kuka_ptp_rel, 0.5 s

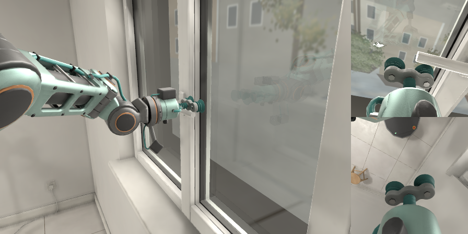R joints 170 -1 55 65 -24 -110 78, 316 39 1636, 0 0 -100, 0 100 0, 40. L joints 141 -3 -88 119 -48 46 9, 422 680 1496, 71 70 0, -70 71 0, 40. Torso joints 845. Camera 563 81 1651, -30 91 -29, 95 30 -2

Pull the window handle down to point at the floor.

R: PTP_REL {A1 0.01, A2 -0.01, A3 -0.15, A4 0.18, A5 -0.11, A6 0.19, A7 0.01}
L: PTP_REL {A1 -3.28, A2 3.16, A3 3.73, A4 -1.38, A5 3.63, A6 4.36, A7 2.36}
